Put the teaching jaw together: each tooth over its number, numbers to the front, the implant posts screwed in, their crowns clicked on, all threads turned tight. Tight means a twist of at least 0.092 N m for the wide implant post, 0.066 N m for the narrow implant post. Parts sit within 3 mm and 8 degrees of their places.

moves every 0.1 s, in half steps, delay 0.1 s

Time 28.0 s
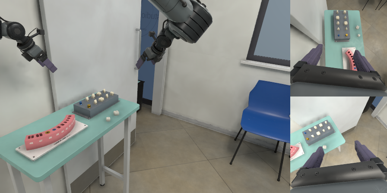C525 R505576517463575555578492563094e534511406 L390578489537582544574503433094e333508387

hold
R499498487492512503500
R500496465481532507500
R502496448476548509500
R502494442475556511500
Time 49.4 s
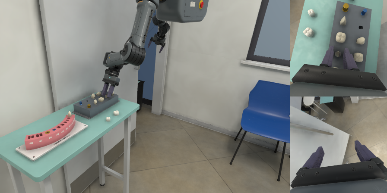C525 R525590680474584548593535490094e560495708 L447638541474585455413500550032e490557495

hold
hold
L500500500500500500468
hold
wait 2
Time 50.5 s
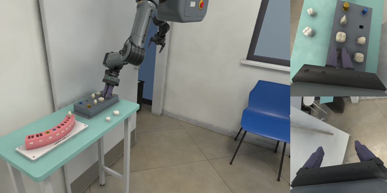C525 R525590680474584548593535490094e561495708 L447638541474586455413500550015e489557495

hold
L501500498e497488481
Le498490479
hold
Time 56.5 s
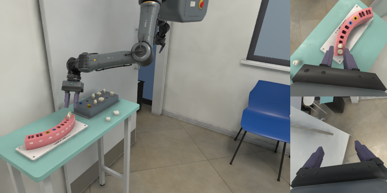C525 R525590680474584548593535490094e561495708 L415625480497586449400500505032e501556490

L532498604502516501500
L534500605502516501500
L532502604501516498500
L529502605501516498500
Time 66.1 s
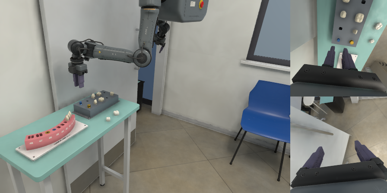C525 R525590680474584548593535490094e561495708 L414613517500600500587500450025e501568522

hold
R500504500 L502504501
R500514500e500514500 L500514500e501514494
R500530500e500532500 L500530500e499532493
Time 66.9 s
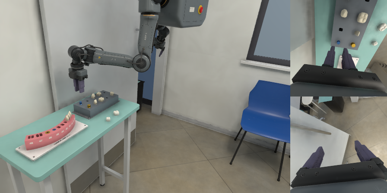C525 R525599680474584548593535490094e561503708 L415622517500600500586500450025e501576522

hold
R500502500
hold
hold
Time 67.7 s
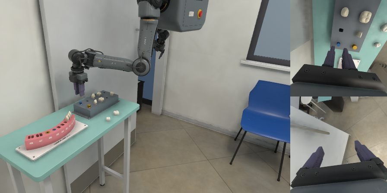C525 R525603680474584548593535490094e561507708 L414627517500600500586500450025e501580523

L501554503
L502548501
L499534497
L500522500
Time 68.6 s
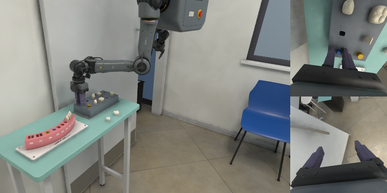C525 R525603680474584548593535490094e561507708 L415640517499600500586500450025e501581531

hold
hold
hold
hold
hold
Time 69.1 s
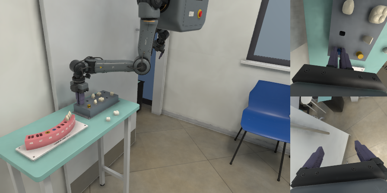C525 R525603680474584548593535490094e561507708 L415640517499600500586500450011e501581531

hold
L500490500500496500500
L500472500500490500500
L499450488500468500500
L497434472501440498500
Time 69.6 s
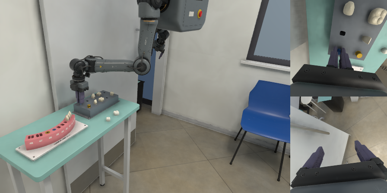C525 R525603680474584548593535490094e561507708 L414637518499600500588501453011e501581529

L492438450501420498500
L488454429501410498500
L489474414500406500500
L487490407500408500500
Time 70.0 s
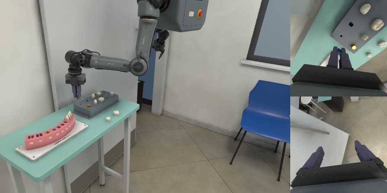C525 R525603680474584548593535490094e561507708 L413624505500600500599500516011e494578514

L486496404500408500500
L486498404498408499500
L486500404498408499500
L486500404498408499500e452482485
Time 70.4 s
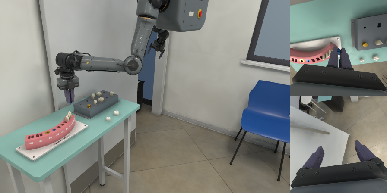C525 R525603680474584548593535490094e561507708 L410623486500600500571500571011e488575510

L486498406498408499500e451482491
L487500407498408499500
L488504405497410501500
L486506404497410501500e427460491
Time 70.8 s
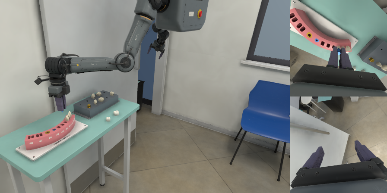C525 R525602680474584548593535490094e561507708 L407623465501600501507499600011e476571507

L488518420498418499500e427458498
L492536444498436499500
L496542470497460501500
L498538490
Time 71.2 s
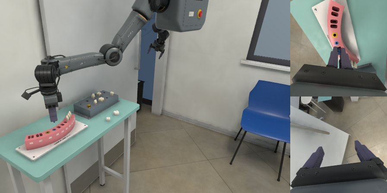C525 R525603680474584548593535490094e561507708 L405627448501600501449499586011e460561506

L498524499
L500510500
hold
L500500500500500500500
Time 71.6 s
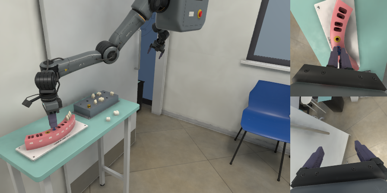C525 R525603680474584548593535490094e561507708 L404633447500600500443500582011e457560508

hold
L500502500
L501506498
L501508498
L498508499
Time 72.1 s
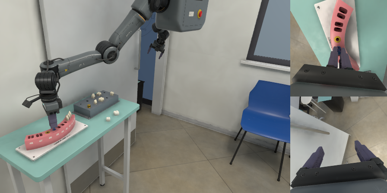C525 R525603680474584548593535490094e561507708 L405634447500600500443500582011e456560508

L498510499
L500510500
L500508500
hold
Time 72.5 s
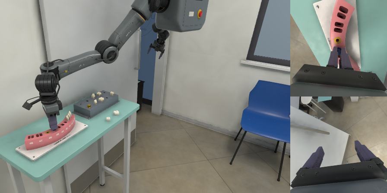C525 R525603680474584548593535490094e561507708 L404636447500600500443500582011e456559508

L500504500
hold
hold
L500504500500528500500
L500504500500572500500
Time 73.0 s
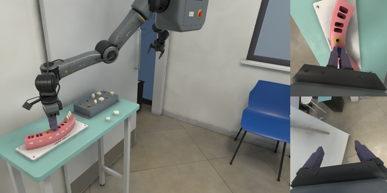C525 R525603680474584548593535490094e561507708 L404636447500600500445500584011e456559508

L500504500500600500500
L500504500500606500500
L500504500500606500500
L501504498500608500500
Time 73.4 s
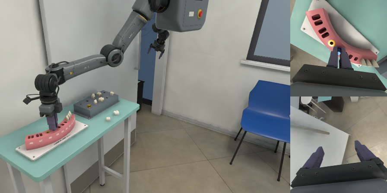C525 R525603680474584548593535490094e561507708 L404636447501600500524500597011e464565507

L501504498500608500500
L501504498499608502500
L501504498499608502500
L499504497498608499500
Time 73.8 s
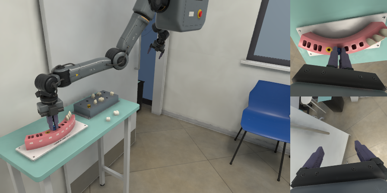C525 R525603680474584548593535490094e561507708 L404636447500600500582500557011e468567507

L499504497498608499500
L499504497500608500500
L499504497499608502500
L499504497497608501500
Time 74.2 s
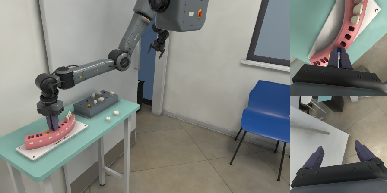C525 R525603680474584548593535490094e561507708 L405636447500600500595500470011e473569505

L499504497497608501500e511494476
L499504497500606500500
L499504497500608500500
L498504499497608501500
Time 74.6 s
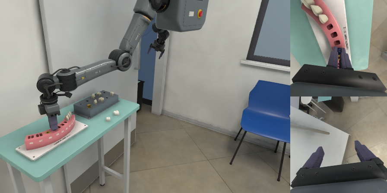C525 R525603680474584548593535490094e561507708 L405636447500600501544501410011e474567500

L498504499499608502500
L498502499500608500500
L498502499499606502500
L498502499499606502500
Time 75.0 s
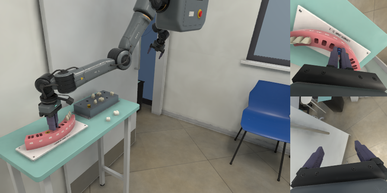C525 R525603680474584548593535490094e561507708 L405636447500600500475500403011e473564495

L498502499498608499500
L498502499500608500500
L498502499499608502500
L498502499499608502500
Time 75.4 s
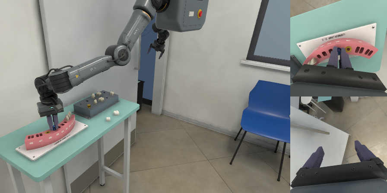C525 R525603680474584548593535490094e561507708 L405636447500600501413501451011e472558487

L498502499500608500500
L500502500500608500500e494474475
L500502500499608502500
L500502500499608502500
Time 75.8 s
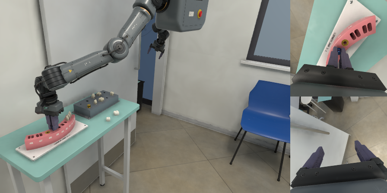C525 R525603680474584548593535490094e561507708 L404636447500600500408500540011e471550478

L500502500500606500500
L500502500500606500510e492480488
L500502500500578500508
L500502500500536500500
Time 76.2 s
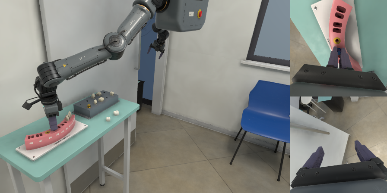C525 R525602680474584548593535490094e561507708 L404636447500600501454500589011e469546476

hold
hold
hold
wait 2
L500500500500452500500
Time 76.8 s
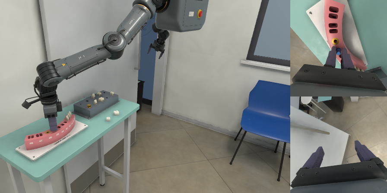C525 R525602680474584548593535490094e561507708 L404636447500600500461500592019e469545475

L500500500500404500500
L500500500500388500500e510528518
L500500500498388499500
L499502502498386499500
